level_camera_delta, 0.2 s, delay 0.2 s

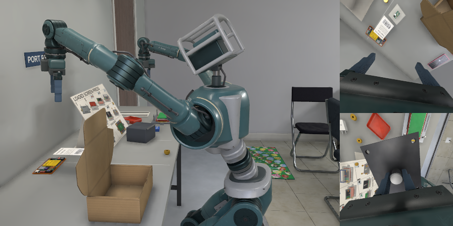R -144 225 1730, -1 100 0, 96 1 26, 31. L -385 172 1025, -11 99 6, 43 10 -90, 110. Base. Camera 504, 0 23 97, 100 1 0

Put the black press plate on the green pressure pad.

R526564582500520500492 L500500500 B500500500
